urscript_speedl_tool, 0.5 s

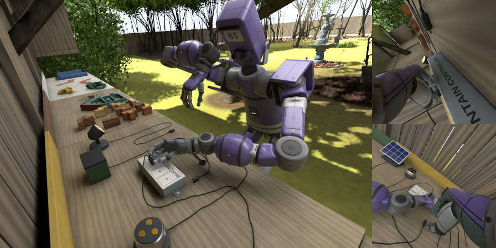R 20 274 722, 0 100 0, -80 0 -61, 23, tips 15 27 124, 21 66 125, 4 66 125, -12 67 122. L -159 439 573, -79 14 -60, 60 0 -80, 9, tips 16 -37 123, 21 -61 125, 5 -61 125, -12 -55 122. Base. Camera 513, -3 45 89, 100 7 0

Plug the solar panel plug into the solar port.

speedl(in_tool([0.000, 0.000, 0.000, 0.00, 0.00, 0.00]), a=5) # right
rq_move(193) # right
set_thumb([0.000, 0.000, 0.000]) # right
set_index([0.000, 0.000, 0.000]) # right
set_middle([0.000, 0.000, 0.000]) # right
set_ring([0.000, 0.000, 0.000]) # right
speedl(in_tool([0.003, -0.002, -0.006, 0.00, 0.00, 0.00]), a=5) # left
rq_move(255) # left
set_thumb([-0.002, 0.016, 0.011]) # left
set_index([0.001, -0.009, 0.005]) # left
set_middle([0.001, -0.003, 0.002]) # left
set_ring([0.000, 0.000, 0.000]) # left
set_base([0.000, 0.000, 0.000])
